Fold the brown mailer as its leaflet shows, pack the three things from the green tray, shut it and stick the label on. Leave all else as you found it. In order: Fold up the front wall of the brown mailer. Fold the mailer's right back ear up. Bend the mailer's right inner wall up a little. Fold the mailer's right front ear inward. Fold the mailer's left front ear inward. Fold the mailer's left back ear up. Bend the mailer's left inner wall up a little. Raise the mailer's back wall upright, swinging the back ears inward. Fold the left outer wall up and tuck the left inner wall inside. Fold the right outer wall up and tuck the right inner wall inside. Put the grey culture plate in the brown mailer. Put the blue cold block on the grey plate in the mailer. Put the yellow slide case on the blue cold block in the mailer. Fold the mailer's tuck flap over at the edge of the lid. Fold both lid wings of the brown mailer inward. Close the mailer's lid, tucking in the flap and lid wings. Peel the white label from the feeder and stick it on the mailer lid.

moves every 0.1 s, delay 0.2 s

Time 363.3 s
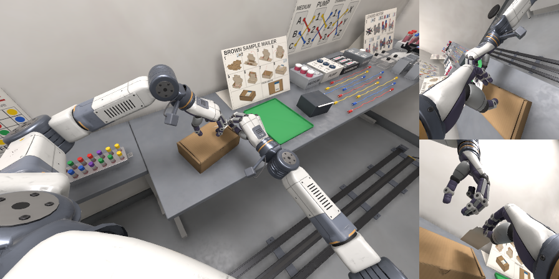C549 R515610369447547570471412537000t515541624i523552625m507551625r490543556l478542550e586617256 L498607354503599510401504485044t515481624i524423625m506422626r490460566l479461559e398580319 E524549

R487501507e489496511 L484503513497480500500
Re500499501 L485502513497480500500
R501499499500500500500 L486502512497479500500t500499500
L485502513497479499500t501500500m500501500
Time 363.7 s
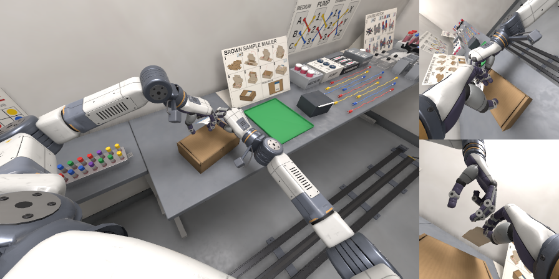C549 R506611373441547565468412534000t515541624i523552625m507551625r490543556l478542550e581615263 L492608359500600506409503459043t515482624i524424625m506424625r490460566l479461560e395578317 E524549

L484503514497479499500t500499500
R500500500 L484503514497480500500i500501500
L485502513497481500500
L491501508498487500500
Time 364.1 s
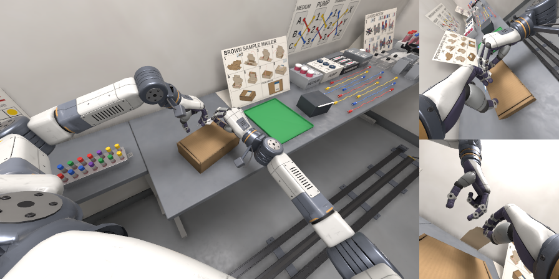C549 R506611373441547565468412534000t515541624i523552625m507551625r490543556l478542550e581615263 L486609364500600502425501434042t515481624i524424625m506424625r490460566l479461560e393576315 E524549

hold
hold
hold
hold
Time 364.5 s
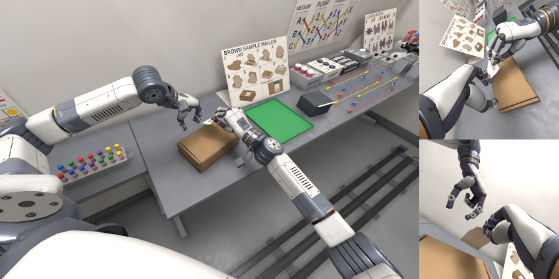C549 R506611373441547565468412535000t515541624i523552625m507551625r490543556l478542550e581614263 L483609366500600500433500426042t515481624i524425625m506424625r490460566l479461560e392576315 E524549

hold
hold
hold
R501500501
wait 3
R500506499
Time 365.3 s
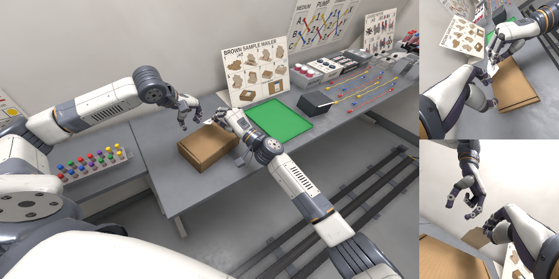C549 R507611374441547565468412535000t515541624i523552625m507551625r490543556l478542550e581614263 L483609366500600500433500426042t515481624i524425625m506424625r490460566l479461560e392576315 E524549

R500512498
R500517498
R501516498
R504516495
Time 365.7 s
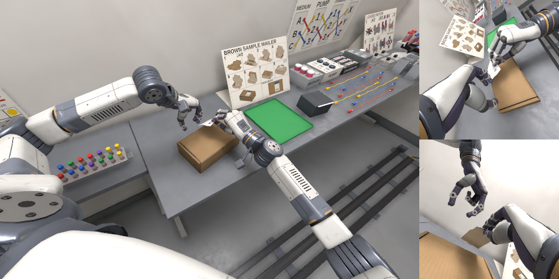C549 R507614373441547565468412535000t515541624i523552625m507551625r490543556l478542550e579617262 L483609366500600500433500426042t515481624i524425625m506424625r490460566l479461560e392576315 E524549

R508515492
R509515491
R509515491 L501502502
R507517492 L508511510500501500500t500495500i500502500m500502500r500500499l500500499
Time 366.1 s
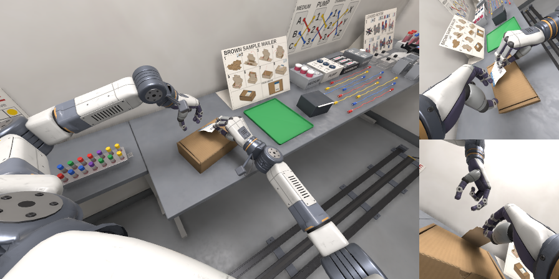C549 R509620371441547565468412534000t515541624i523552625m507551625r490543556l478542550e578620258 L483609366500600500433500426042t515481624i524425625m506424625r490460566l479461560e392576315 E524549

R506518493 L517521520500502500500t500501500i500500501m500500501r500501500
R506519495 L523527526500503500500t500495500i500502500m500502500r500500499
R505518496 L523528527500503500500t500501500r500500501l501500500
R503511498 L521528524
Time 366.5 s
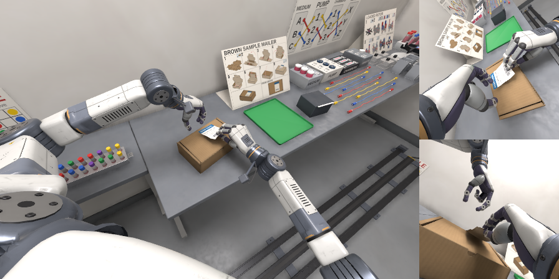C549 R512627368441547565468412535000t515541624i523552625m507551625r490543556l478542550e576623253 L489616372500600500431500428039t515480624i524425626m506425626r490460566l478461559e399582318 E524549

L519528520501502500500t500501500
L516528516
L512527512
L507524506
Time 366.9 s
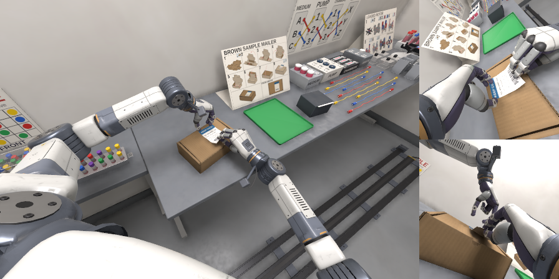C549 R512630367441547565468412535000t515541624i523552625m507551625r490543556l478542550e575624252 L497627381500600500429500430038t515479624i524427625m506427625r490460567l479461559e408589322 E524549

L503518502
L500510500
L500504500
hold
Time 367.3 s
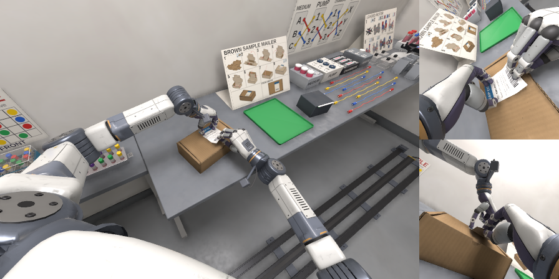C549 R512630367441547565468412534000t515541624i523552625m507551625r490543556l478542550e575624252 L499634383501600500429501430038t515480624i524427625m506427625r490460567l479461559e411592322 E524549

hold
R499499502496499497500t501507498i499496499m499496498
R497498503492499493500t499500500i500499500m500499500 L499503500
R496497505490500491500t500498500i500502500m500502500
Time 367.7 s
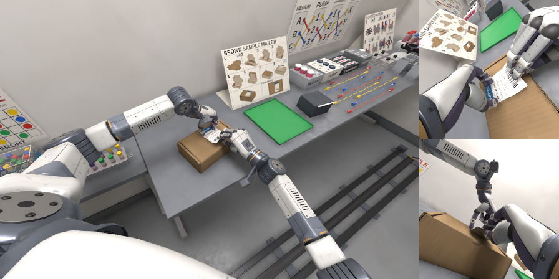C549 R512630367441549564467413536000t515541624i523552625m507551625r490543556l478542550e576623253 L499634383500600500429501430038t515480624i524427625m506427625r490460567l479461559e411592322 E524549

R496498505489500490500t500499500i500501500m500501500
R496497505489500490500t500498500i500503500m500503500 Lm500500501
R496497504489500490500t501500500i500501500m500501500
R496498504489501491500t501489500i500513501m500512500r500498502l500499501
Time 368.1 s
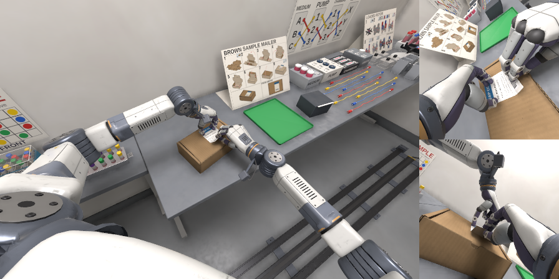C549 R511629369448564556456423547000t515539624i523553626m507553625r490543556l478542550e590610263 L499634383500600500429501430038t515480624i524427625m506427625r490460567l479461559e411592322 E524549

R496498504489500491500t501486500i500511500r500499504l501498505
R496500504488500489500t501485500i500509500l500498504 Lm500499500
R496501503486499487500t500489500r500499507l501499506
R497502503484500486500t501493500r500499505
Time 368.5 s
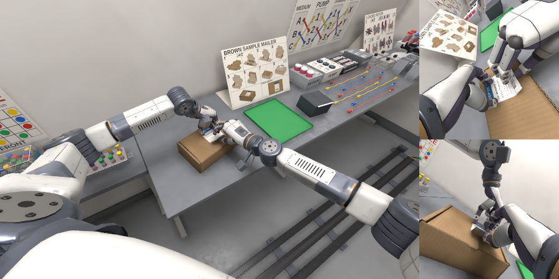C549 R509629370457578546448437558022t515527624i523564626m507564625r490542560l478540554e597585277 L499634383500600501429501430038t515480624i524427625m506428625r490460567l479461559e411592322 E524549

R498503503484500485500t501497500m499500500r500499505l501499504
R499502504485500485500t501500500l500500502 Lt500499500m500499501
R500501503485500485500t501501500
R503501499486500487500t500502500l500500501
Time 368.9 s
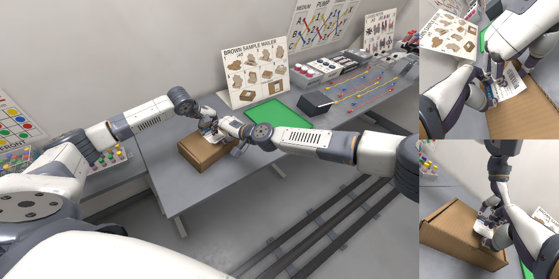C549 R509630370474592528438461568028t515522624i523565626m506565625r490540565l479539559e587554290 L499634383500600501429501430038t515480624i524427625m506427625r490460567l479461559e411592322 E524549

R506501495487500488500t500502501 Lm500498501
R509502492488500489500t499502501e476473502
R508502492489500489500t499505500e479480501
R505502495493500493500
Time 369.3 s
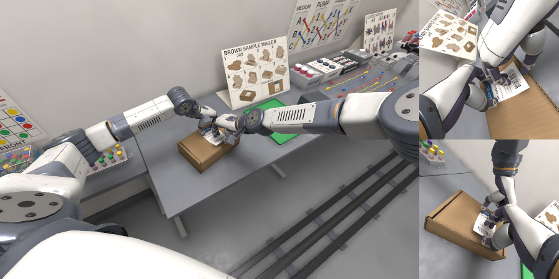C549 R512631368489599511433484573025t516524624i523565626m506565625r490540566l479539560e573538294 L499634383501600501429501430037t515479624i524427625m506427625r490460567l479461559e411592322 E524549

Rt500503500
hold
hold
hold
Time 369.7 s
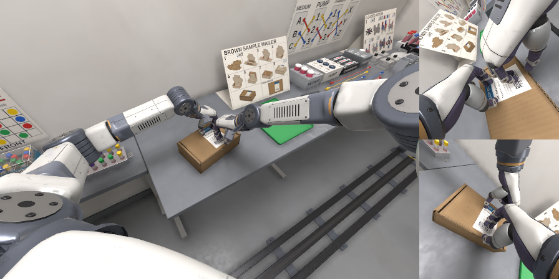C549 R513631367495600505433493574021t515528624i523565626m506564625r490540566l479539560e570535294 L499634383501600501429501430037t515479624i524427625m506427625r490460567l479461559e411592322 E524549

hold
R499501501
hold
Lt499499500
R500501501
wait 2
R497502505499500499500t500503499i500498499m500499500
R494503509498500498500t500508498i500495499m500497499r500500498l500500498
